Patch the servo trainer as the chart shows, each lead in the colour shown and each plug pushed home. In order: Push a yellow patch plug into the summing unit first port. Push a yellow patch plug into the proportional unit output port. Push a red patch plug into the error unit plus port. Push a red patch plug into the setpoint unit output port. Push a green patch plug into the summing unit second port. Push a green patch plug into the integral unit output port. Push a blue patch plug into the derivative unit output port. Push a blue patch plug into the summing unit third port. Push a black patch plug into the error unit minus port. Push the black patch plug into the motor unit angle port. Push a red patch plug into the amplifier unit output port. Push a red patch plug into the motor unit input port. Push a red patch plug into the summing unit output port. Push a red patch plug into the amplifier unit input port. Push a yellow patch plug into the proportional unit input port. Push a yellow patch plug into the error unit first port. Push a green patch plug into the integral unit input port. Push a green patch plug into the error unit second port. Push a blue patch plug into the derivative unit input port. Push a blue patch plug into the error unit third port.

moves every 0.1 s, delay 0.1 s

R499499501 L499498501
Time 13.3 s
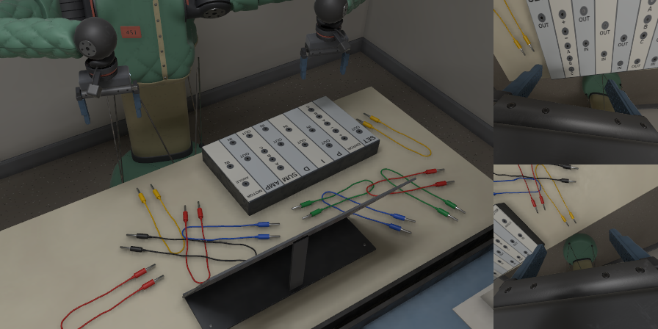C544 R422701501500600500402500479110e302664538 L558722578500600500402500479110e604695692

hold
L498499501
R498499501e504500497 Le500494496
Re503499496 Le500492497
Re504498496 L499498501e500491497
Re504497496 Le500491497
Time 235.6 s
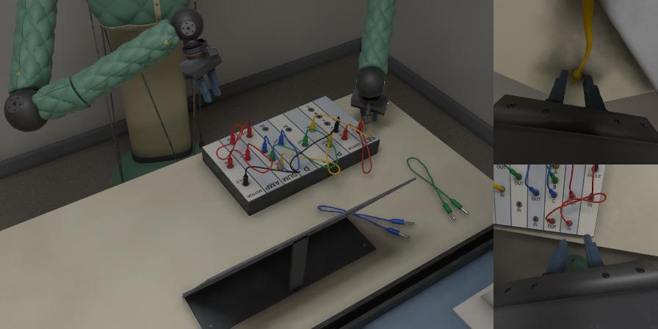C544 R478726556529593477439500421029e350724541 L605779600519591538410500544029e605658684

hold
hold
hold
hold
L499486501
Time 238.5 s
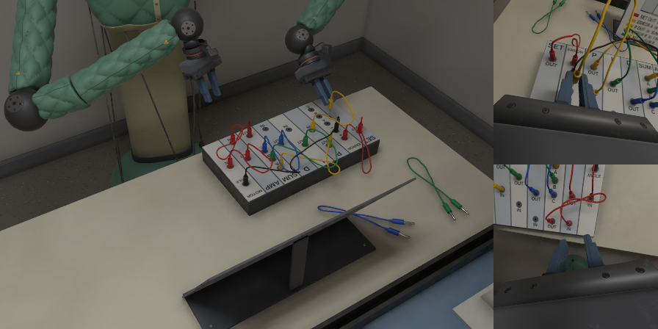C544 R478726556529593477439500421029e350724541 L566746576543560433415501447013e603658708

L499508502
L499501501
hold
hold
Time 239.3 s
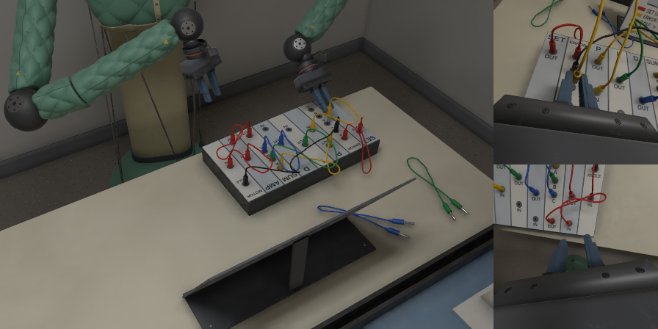C544 R478726556529593477439500421029e350724541 L566754577544559432416500446013e604658703

L499505501
L499506501
L499503501
hold
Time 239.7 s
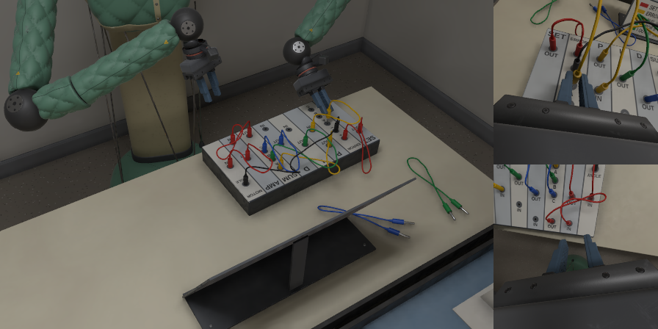C544 R478726556529593477439500421029e350724541 L566757577544559432416501446013e604658701

hold
hold
L499503501
L499508501
L499510501e500504489
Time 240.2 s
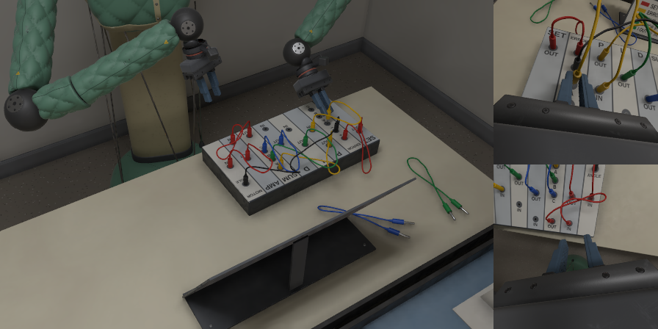C544 R478726556529593477439500421029e350724541 L566758577544559432416501446013e604658700

L499510500500500500500e500505490
L499509501e501505491
L500511501
L500512501
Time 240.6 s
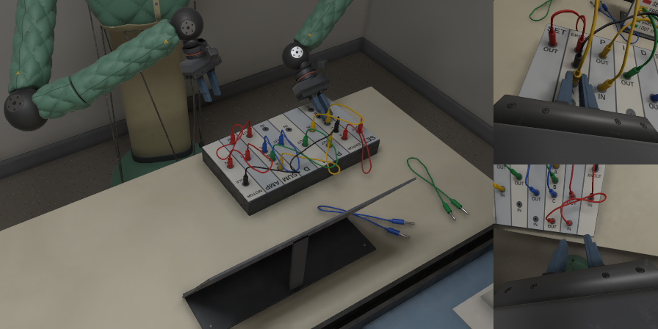C544 R478726556529593477439500421029e350723541 L566761577545557431416501445013e604659698

L499508501
L499505501
hold
L499501501
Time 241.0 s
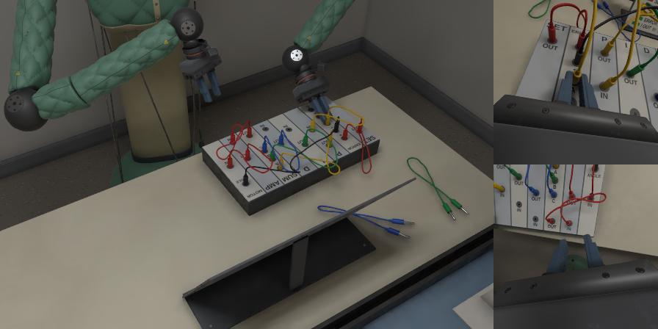C544 R478726556529593477439500421029e350724541 L566763577545557431416501445013e604660697

L499498501
L499497501
hold
hold
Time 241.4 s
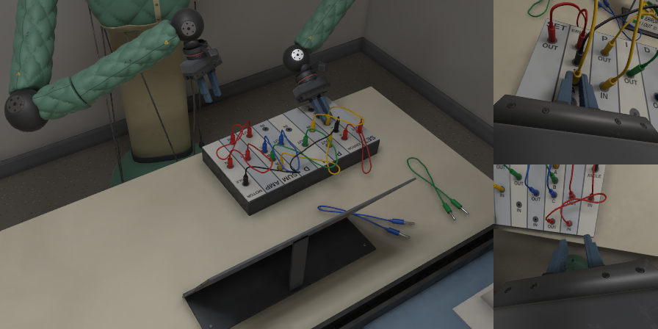C544 R478727556529593477439500421029e350724541 L566763577544558432416501446013e604660698

hold
L499497501500500500516
hold
hold
hold
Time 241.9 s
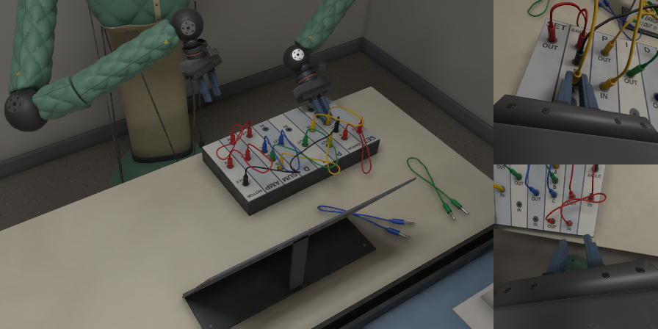C544 R478726556529593477439500421029e350724541 L566763577544559432416500446014e604660698

hold
hold
hold
hold
L494487508500500500491
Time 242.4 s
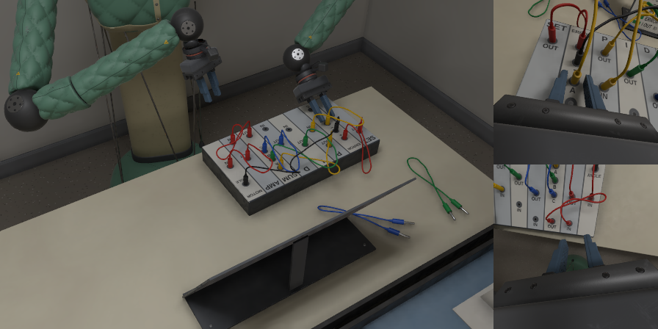C544 R478726556529593477439500421029e350724541 L566763577544558432416500446029e604660698

L490473514
L488460518501502500500
L489453517502505501500
L493456511507512503500
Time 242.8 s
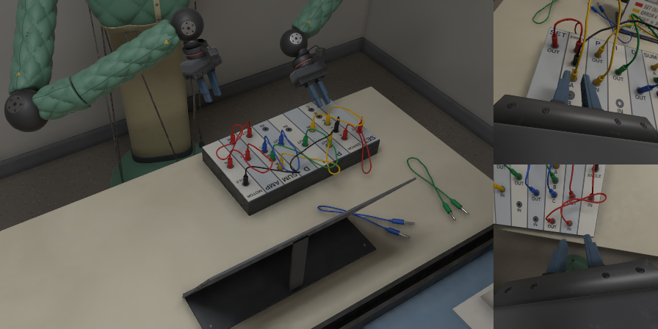C544 R478726556529593477439500421029e350724541 L562750583542560432415501448020e603657709

L499462503511519505500e488485543
Re501498500 L508471494512521505500e491482527
Re502499499 L515480487511520504500e498483506
L520485482512520503500e501487493
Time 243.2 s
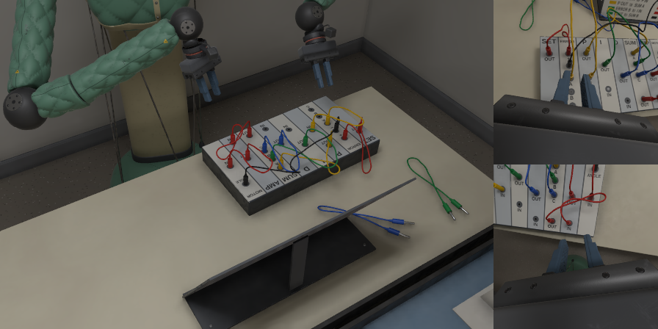C544 R478726556529593477439500421029e349723541 L563736583520572434404502472020e598651727

L522488481512520502500
L521491481512520501500
L523491481513521500500
L524493480514522499500
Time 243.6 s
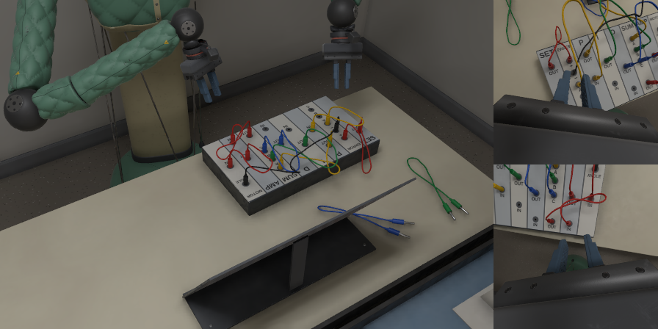C544 R478726556529593477439500421029e350723541 L574732574500584446400501503020e599647724

L524495478514523498500
L524496478514523497500
L525496478513523495500
L525496478513523493500
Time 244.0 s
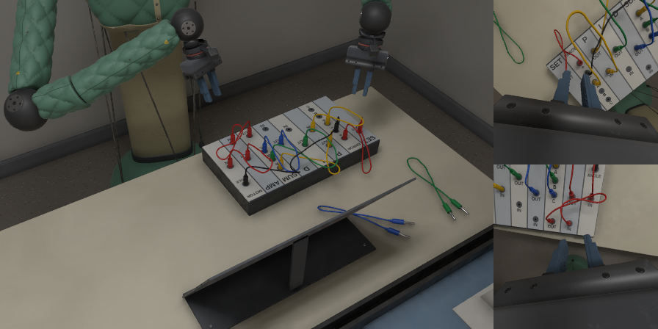C544 R478726556529593477439500421029e350723541 L586730564487594467407500537020e603651709

L525497479513523492500
L526498479512523491500
L526498478511522490500
L526498478510522489500
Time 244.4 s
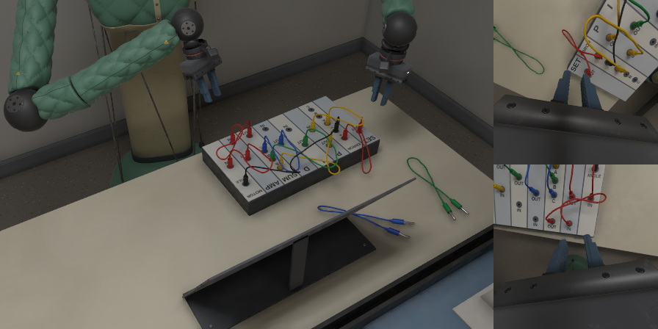C544 R478726556529593477439500421029e349723541 L597729554490599489426500567020e605657689

L526500479509523488500
L528500478508523487500
L527501478507522486500e496506458
L527502478506523485500e495505461
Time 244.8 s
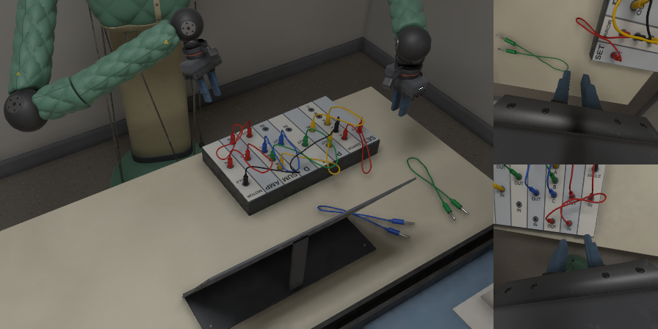C544 R478726556529593477439500421029e350723541 L610730544506600503453500588020e605661671

L528502478505524484500e495504465
L527503478503523484500
L528504477502523484500
L527506478501523484500
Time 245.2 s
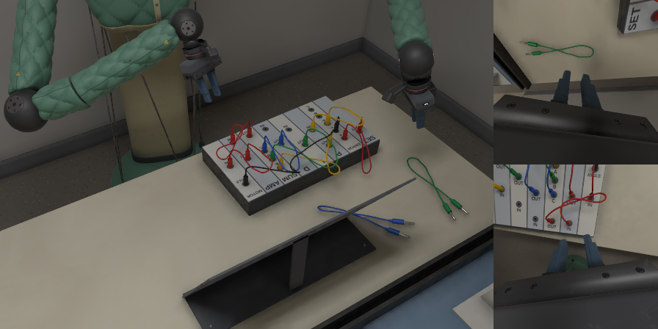C544 R478727556529593477439500421029e350723541 L620732535525597504483500599020e603662659

L526510479499524484500
L525512479497523484500
L524515480496523484500
L521519482495523485500
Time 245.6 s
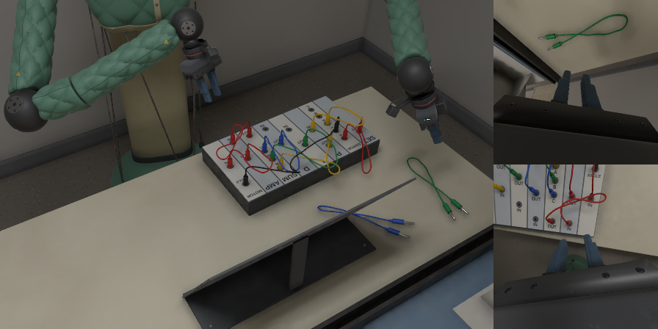C544 R478726556529593477439500421029e350723541 L633737523548587489522500598020e602664655

L518525486494524485500
L513529489493524486500
L509531492491524487500
L507532493490524488500
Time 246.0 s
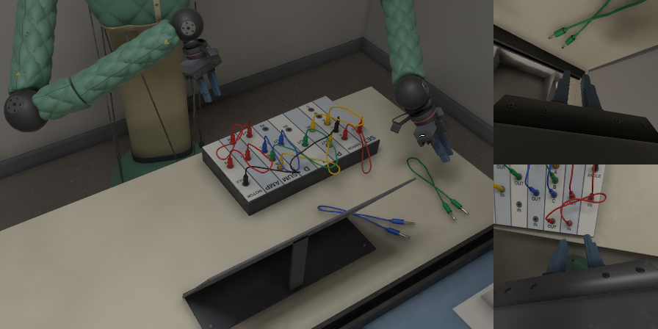C544 R478726556529593477439500421029e350723541 L641749517556575464554500584020e602668657

L507533493490524488500e498515501
L505532493490521490500e497515495
L504530493493515494500e495520489
L503523494496508497500
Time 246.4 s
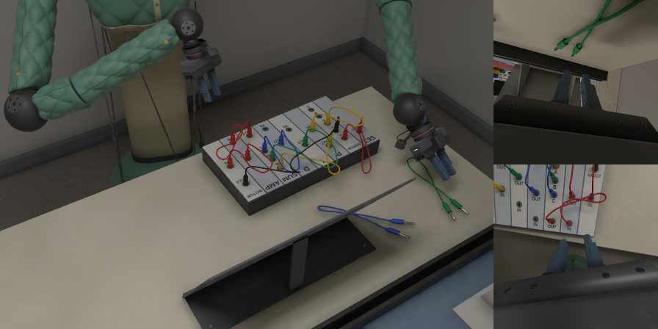C544 R478726556529593477439500421029e350723541 L645764513551560438578499563020e602673661

L501512497
L499502501499501500500
hold
L498497502
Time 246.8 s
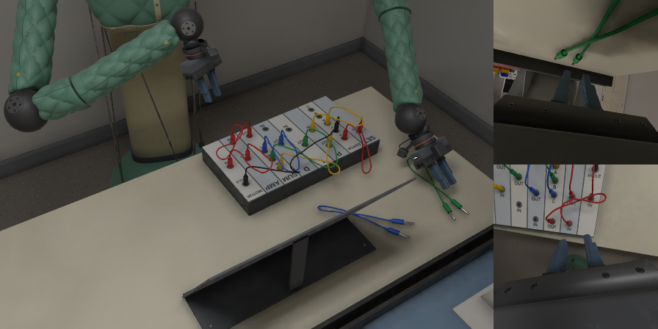C544 R478726556529593477439500421029e350723541 L646769511549557434581500559020e601677659

hold
hold
L503505495500503500500
L508513488499506500500
